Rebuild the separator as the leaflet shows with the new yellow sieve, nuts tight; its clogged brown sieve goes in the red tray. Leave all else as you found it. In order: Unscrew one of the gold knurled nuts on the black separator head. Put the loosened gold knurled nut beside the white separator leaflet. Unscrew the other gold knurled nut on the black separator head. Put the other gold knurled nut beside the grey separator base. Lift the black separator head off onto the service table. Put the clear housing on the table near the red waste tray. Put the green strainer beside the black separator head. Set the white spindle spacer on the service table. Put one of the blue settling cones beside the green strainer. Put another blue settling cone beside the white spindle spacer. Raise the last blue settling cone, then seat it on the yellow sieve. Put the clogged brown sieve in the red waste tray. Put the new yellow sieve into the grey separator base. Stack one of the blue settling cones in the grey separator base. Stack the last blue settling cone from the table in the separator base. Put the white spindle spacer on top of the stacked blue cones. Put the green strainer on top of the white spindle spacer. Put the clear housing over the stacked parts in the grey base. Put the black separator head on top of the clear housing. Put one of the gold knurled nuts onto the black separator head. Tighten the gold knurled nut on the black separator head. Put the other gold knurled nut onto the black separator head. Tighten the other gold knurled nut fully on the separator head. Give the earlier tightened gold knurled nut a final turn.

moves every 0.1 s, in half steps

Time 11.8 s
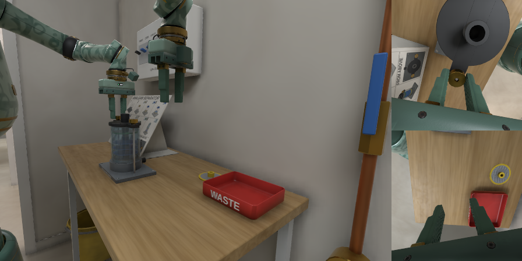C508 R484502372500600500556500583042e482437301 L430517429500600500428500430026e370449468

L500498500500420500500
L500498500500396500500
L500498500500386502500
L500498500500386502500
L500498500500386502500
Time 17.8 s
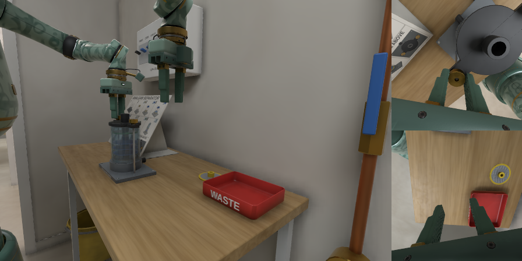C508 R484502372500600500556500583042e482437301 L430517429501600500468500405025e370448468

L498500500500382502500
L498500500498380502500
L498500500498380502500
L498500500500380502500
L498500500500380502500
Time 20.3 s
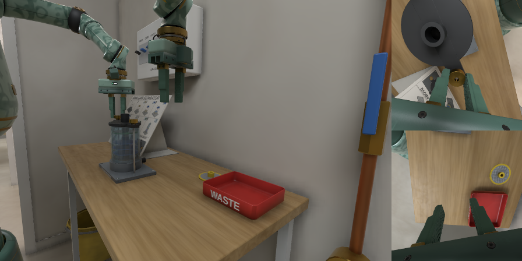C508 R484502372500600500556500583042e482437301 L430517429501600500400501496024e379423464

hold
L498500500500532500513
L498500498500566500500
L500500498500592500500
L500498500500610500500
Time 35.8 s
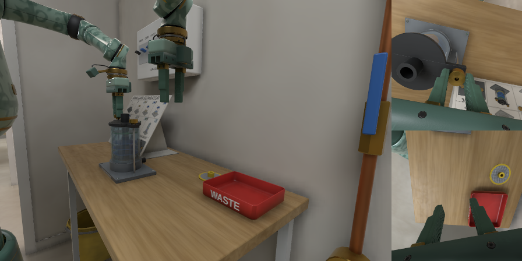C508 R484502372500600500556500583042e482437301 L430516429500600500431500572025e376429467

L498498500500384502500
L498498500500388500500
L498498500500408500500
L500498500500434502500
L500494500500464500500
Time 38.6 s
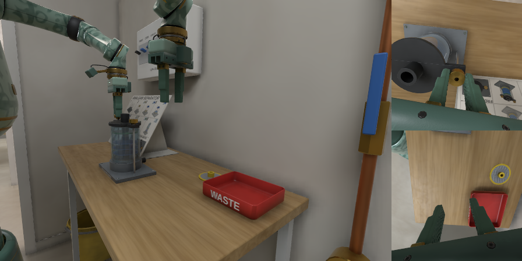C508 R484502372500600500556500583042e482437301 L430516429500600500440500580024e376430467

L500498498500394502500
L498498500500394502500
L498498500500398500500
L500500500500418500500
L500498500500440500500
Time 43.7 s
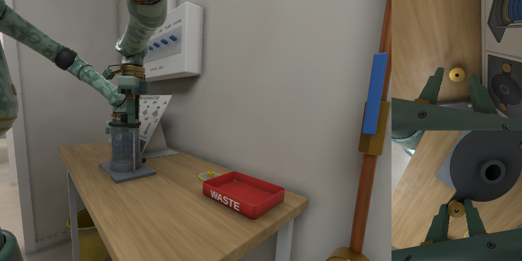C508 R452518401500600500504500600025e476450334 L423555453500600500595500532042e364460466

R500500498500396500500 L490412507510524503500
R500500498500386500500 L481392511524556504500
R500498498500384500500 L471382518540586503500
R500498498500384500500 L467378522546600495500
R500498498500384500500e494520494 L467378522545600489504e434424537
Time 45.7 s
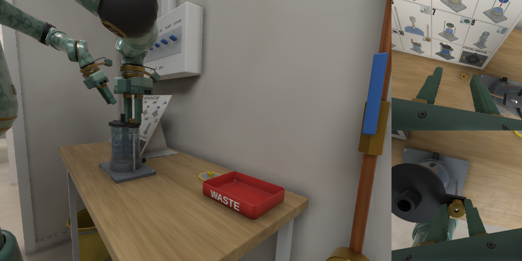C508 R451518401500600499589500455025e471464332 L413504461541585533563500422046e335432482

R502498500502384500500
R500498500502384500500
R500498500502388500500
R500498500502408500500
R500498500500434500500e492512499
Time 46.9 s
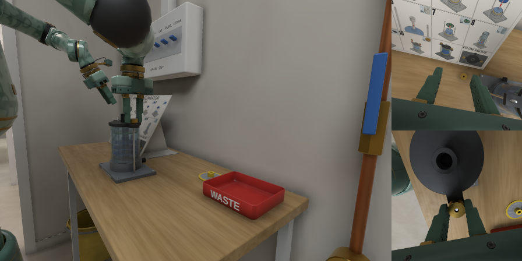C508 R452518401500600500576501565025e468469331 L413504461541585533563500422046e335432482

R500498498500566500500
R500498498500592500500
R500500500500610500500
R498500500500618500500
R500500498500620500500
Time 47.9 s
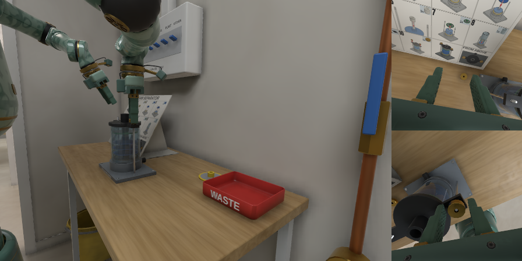C508 R452518401500600500529500404036e472462331 L413504461541585533563500422046e335432482

R500498500500620500500
R498498500500620500500e504490502
R498498500500620500500
R498500500500620502500
R500500500500620502500
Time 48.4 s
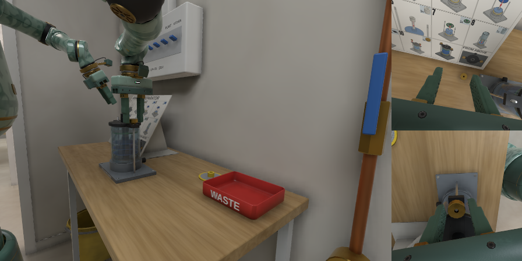C508 R451518401500600500426500432036e473458332 L413504461541585533563500422046e335432482

R500498498498620500500
R500498498498620500500
R500498500500620500500e504490502
R500500500500620500500
R500500500500620500500
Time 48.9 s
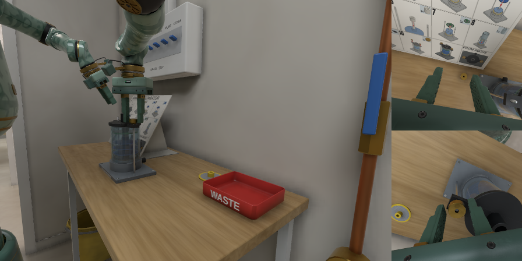C508 R452518401500600500407500537036e475454333 L413504461541585533563500422046e335432482

R498498500500620502500
R498498498500620502500
R500498498500616500500
R500500498500600500500e502492502
R498498500500574500463
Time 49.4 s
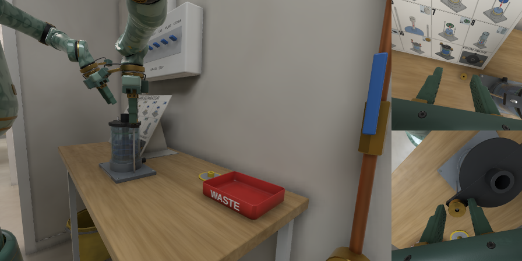C508 R452518401500600500479500598036e476450334 L413504461541585533563500422046e335432482

R498500500500514500500
R500498498500454500500
R500498498500412500500
R500498498500388500500
R500498498500380500500
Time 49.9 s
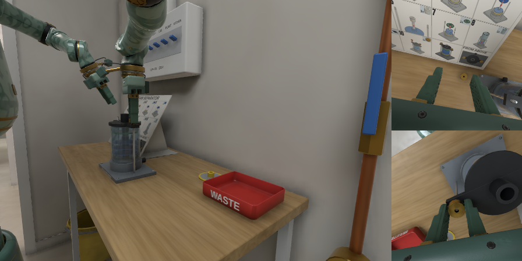C508 R452518401500600500446500584025e476452334 L413504461541585533563500422046e335432482

R500498498500380500500
R500498498500380500500e494520494
R500498498500380500500
R500498498502380500500
R500498498502380500500
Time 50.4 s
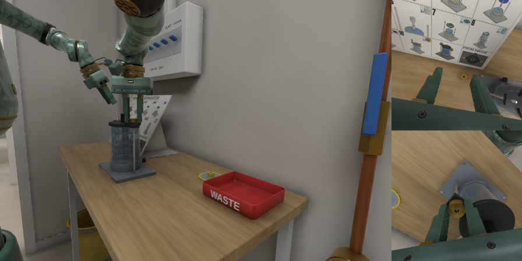C508 R452518401500600500401500488025e474456332 L413504461541585533563500422046e335431482

R500498498500380500500
R500498498500380500500
R500498498500380500500
R500498498500380498500e494518496
R500498498502380498500
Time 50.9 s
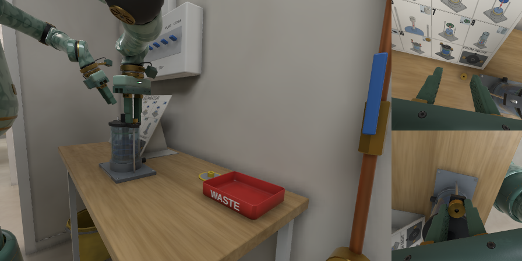C508 R451518401499600500457499410025e473460332 L413504461541585533563500422046e335432482

R500498498502380500500
R500498498502380500500
R500498498502380500500
R500498498502380500500
R500498498502380500500e492518497
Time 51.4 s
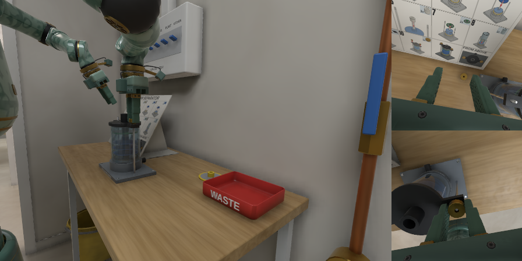C508 R451518401500600499563500422025e471463332 L413504461541585533563500422046e335432482

R500498498502380500500
R500498498502380500500
R500498498502380500500
R500498498502384500500
R500498498500398500500e492514499
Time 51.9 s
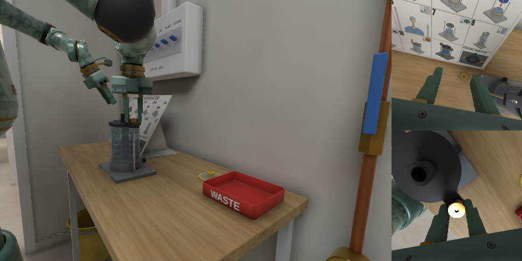C508 R451518401500600500595500532025e469467331 L413504461541585533563500422046e335432482

R500498498500420500500
R500498498500454500500
hold
hold
hold
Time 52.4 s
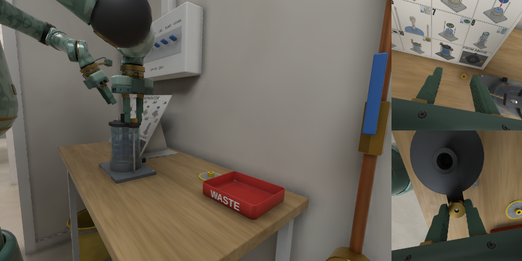C508 R451518401500600500576500565025e468468331 L413504461541585533563500422046e335432482

R500498498500532500511
R500498498500566500500
R500498498500594500500
R500500500500612500500
R498500500500620500500e504490502
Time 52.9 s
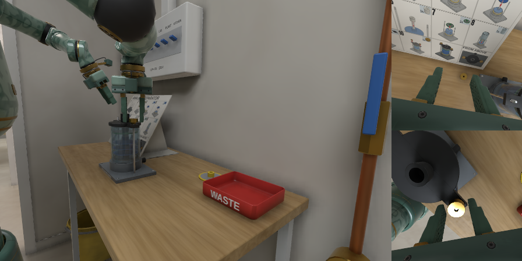C508 R452518401500600500600500507036e470466331 L413504460541585533563500422046e335432482

R500498500500620500500
R498498500500620502500
R500500498500620502500
R500500500498620500500
R500500500498620500500
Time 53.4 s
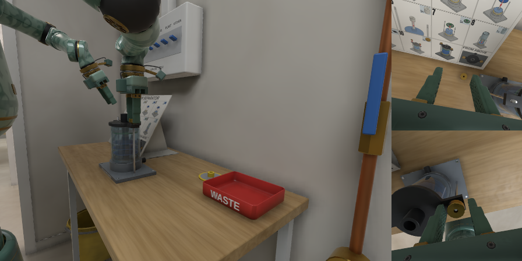C508 R452518401500600500549500413036e472462331 L413504460541585533563500422046e335432482

R498498500500620500500e504492502
R500498498500620500500
R500498498500620500500
R500498500500620500500
R498500500500618502500
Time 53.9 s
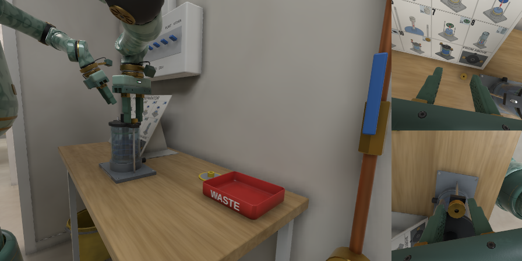C508 R452517401500600500443500418036e473458332 L413504461541585533563500422046e335432482

R500500500500618502500
R500498500498620500500
R500498500498620500500e502492504
R498498498500620500500
R498500498500620502500
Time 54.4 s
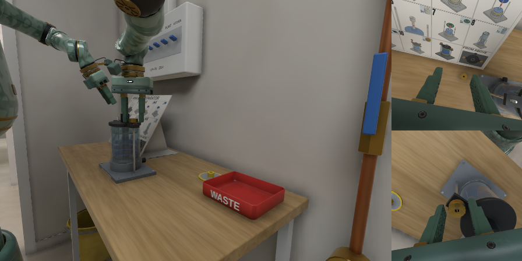C508 R452517401500600500400500504036e474455333 L413504461541585533563500422046e335432482

R500498500500620502500
R500500500500620500500
R498500500500620500500
R498498498500616500500
R500498498500600500500
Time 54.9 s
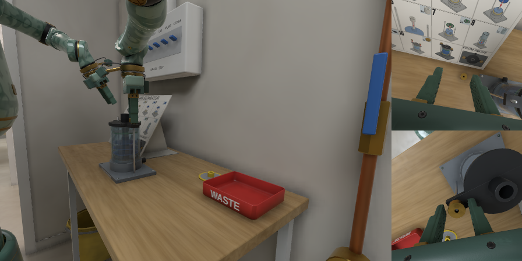C508 R451518401500600500470500595036e476450334 L413504461541585533563500422046e335432482

R500498500500574502463
R500500500500516502500
R500498500500454500500
R500498498500410498500e496518496
R500498498502388500500
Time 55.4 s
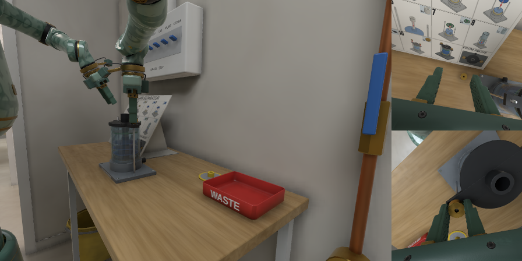C508 R452517401500600500476500597024e476451334 L413504461541585533563500422046e335432482

R500498498502382500500
R500498498500380498500
R500498498500380500500
R500498498502380500500
R500498498502380500500
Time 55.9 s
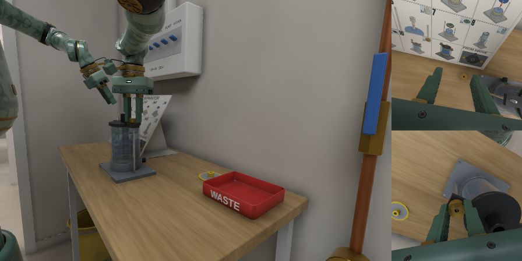C508 R452517401500600500401500511024e475455333 L413504461541585533563500422046e335432482

R500498498502380500500
R500498498500380500500e494518496
R500498498500380500500
R500498498502380500500
R500498498502380500500
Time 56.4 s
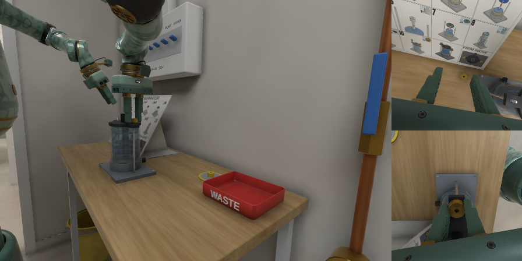C508 R451517401499600500447499415024e473459332 L413504461541585533563500422046e335432482

R500498498502380498500
R500498498502380498500
R500498498502380500500e492518497
R500498498502380500500
R500498498502380500500
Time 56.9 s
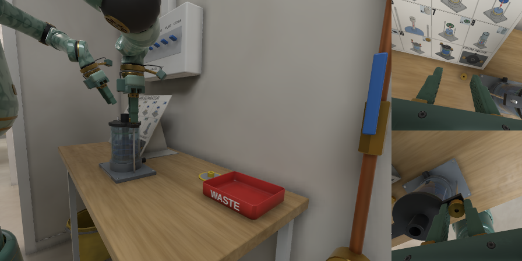C508 R451517401500600499543499410024e471463332 L413504461541585533563500422046e335432482

R500498498502380500500
R500498498502380500500
R500498498502380500500
R500498498502380500500e490520497
R500498498502382500500
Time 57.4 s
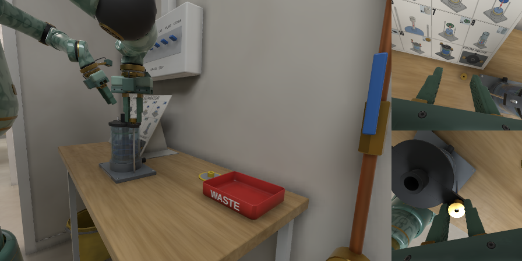C508 R451517401500600499600500500024e470466331 L413504461541585533563500422046e335432482

R500498498502398500500
R500498498500420500500
R500498498500454500500
hold
hold
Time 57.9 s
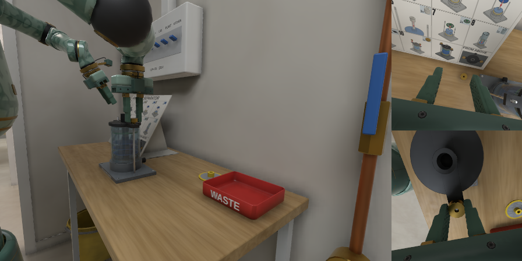C508 R451517401500600500576500565024e468468331 L413504461541585533563500422046e335432482

hold
R500498500500532500513
R500498500500566500500
R500498500500594500500
R500498500500612500500e506492500
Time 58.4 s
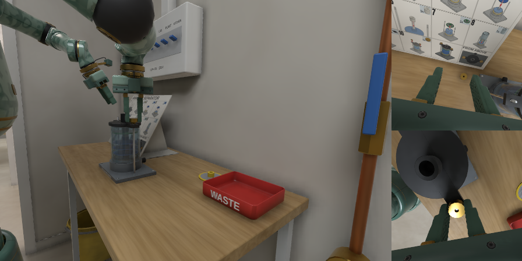C508 R451517401500600500596500528024e469466331 L413504460541585533563500422046e335432482

R500498500500618500500
R500498498500620500500
R500500498500620500500
R498500498500620502500
R500498500500620502500
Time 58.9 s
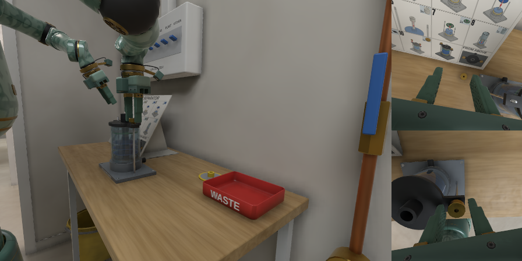C508 R452517401500600500568500426037e472463331 L413504461541585533563500422046e335432482

R500498500500620500500e504490502
R500500500498620500500
R498500500498620500500
R498498500500620500500
R500498498500620500500
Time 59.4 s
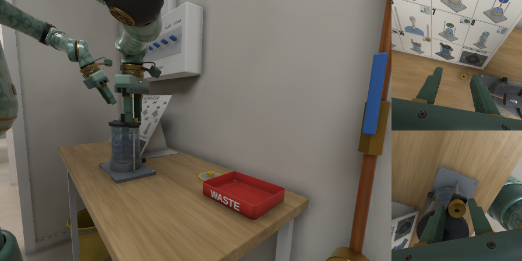C508 R452517401500600500473500404037e473459332 L413504461541585533563500422046e335432482

R500500498500620500500
R500498500500620502500e504490500
R498498500500618502500
R498498500500620500500
R500500500498620500500
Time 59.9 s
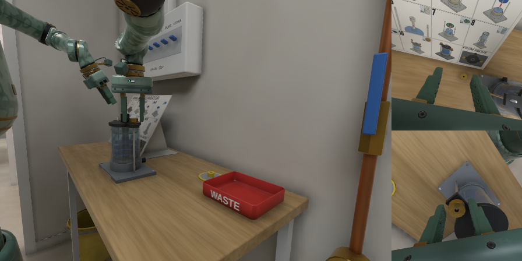C508 R452517401500600500402500482037e475455333 L413504461541585533563500422046e335432482

R500500500500620502500
R500498498500620502500
R498498498500620500500e502490502
R498498498500620500500
R498500500500616502500
